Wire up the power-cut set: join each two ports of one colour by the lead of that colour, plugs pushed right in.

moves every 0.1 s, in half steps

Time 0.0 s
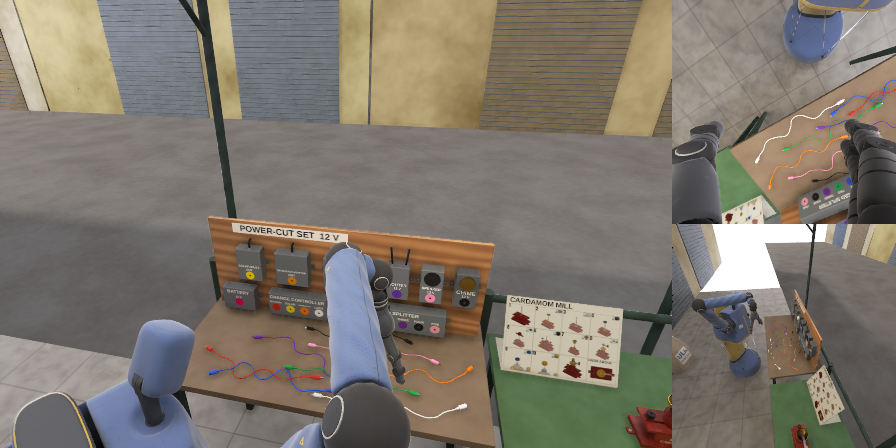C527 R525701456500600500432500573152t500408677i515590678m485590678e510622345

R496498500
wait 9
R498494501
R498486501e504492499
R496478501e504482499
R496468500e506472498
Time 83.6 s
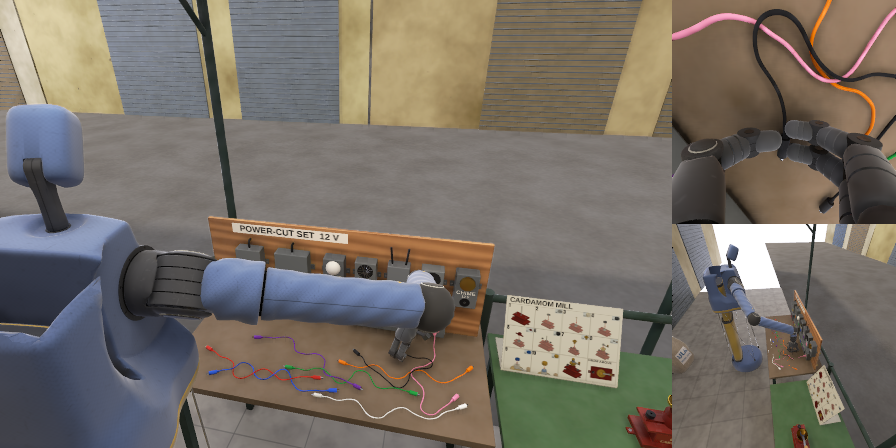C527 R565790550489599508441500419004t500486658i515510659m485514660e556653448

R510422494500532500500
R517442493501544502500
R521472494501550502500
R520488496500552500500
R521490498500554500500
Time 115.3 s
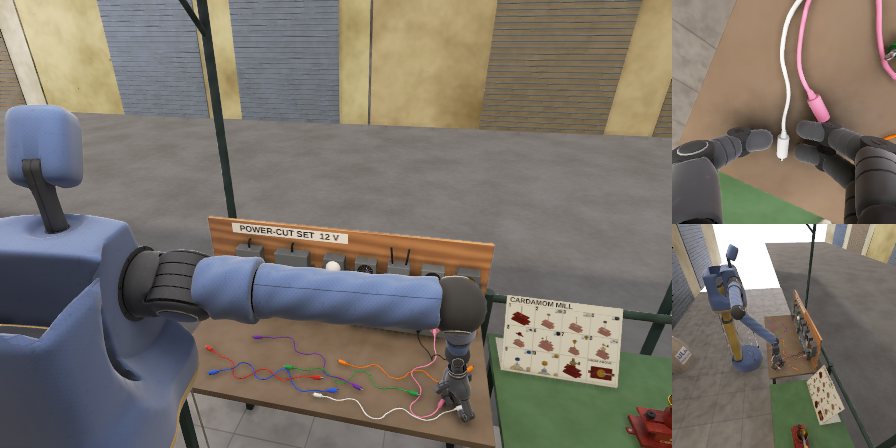C527 R603794488513599504469500595026t500475659i515524660m485523660e560627417

hold
Rt500505500m500495500
Rt500503500i500495500m500495500
Rt500503500i500495500m500495500
Rt500503500m500495500
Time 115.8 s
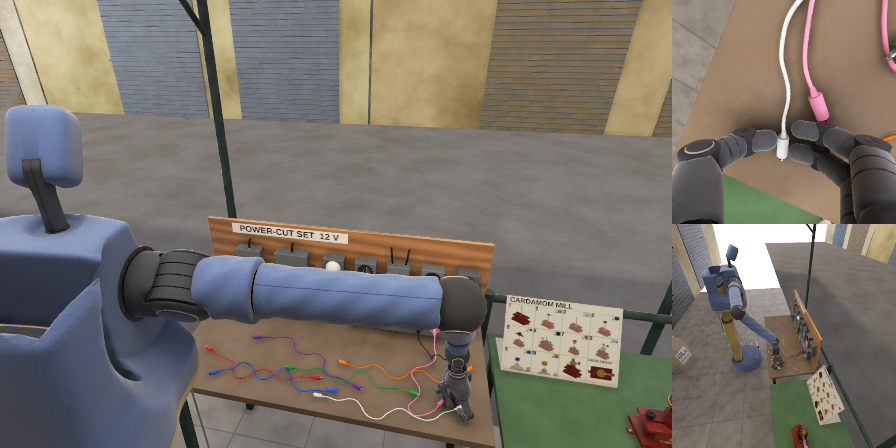C527 R603794488513599504469500595012t500481659i515517660m485516660e560627417

Rt500504500i500495501m500494500
Rt500504500i500495501m500494500
Rt500499499i500495500m500500499
Rt500498499i500495500
Ri500494499
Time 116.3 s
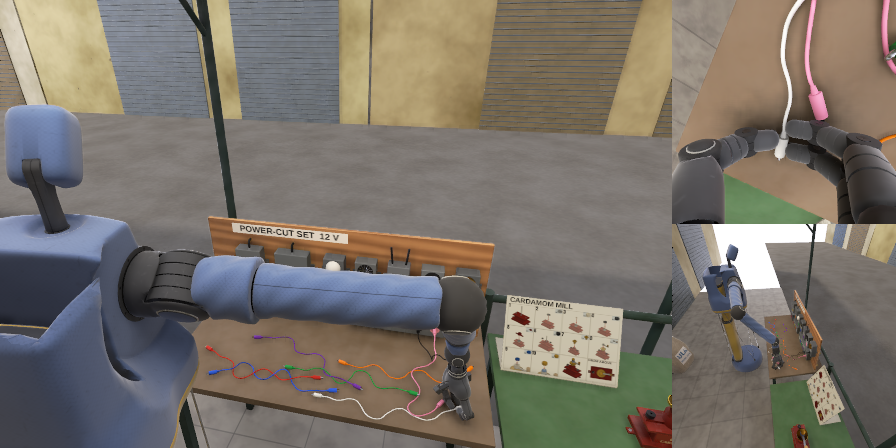C527 R603794488513599504469500595007t500482659i515510660m485513660e560627417

Ri500495500
Ri500495500
Rt500502500i500499500
Rt500505498i500498498m500497499
hold
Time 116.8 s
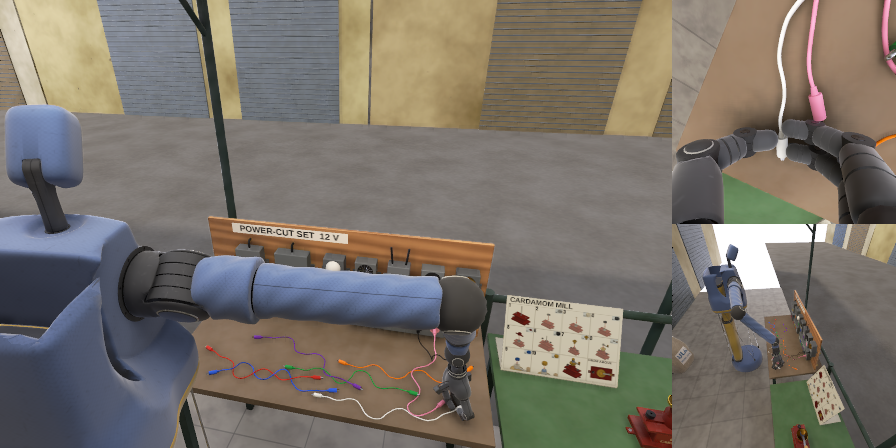C527 R603794488513599504469500595006t500482659i515507660m485513660e560627417

Rt500505498
Ri500497498
Rt500505498i500496498m500496498
Rt500503499i500497499m500497499
hold
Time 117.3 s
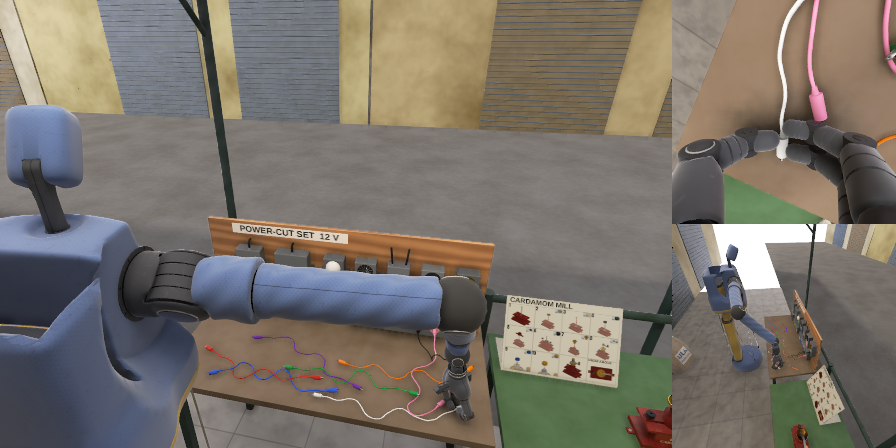C527 R603794488513599504469500595004t500483658i515507660m485513660e560627417

hold
hold
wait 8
R497490499
R497482499
R495470498501498497500
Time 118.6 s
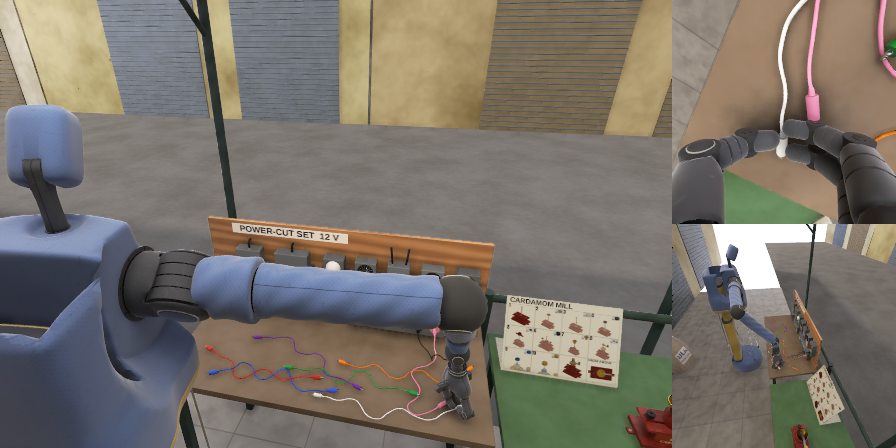C527 R603793488513599504469501595004t500483659i515507661m485513660e560626417

R491460499501496497500t500504498i500496497m500497498
R487448501501490497500t500505498m500496498
R482440503502484495500
R474430504503480492500i500495498
R468420506504474490500t500506497i500495497m500495497
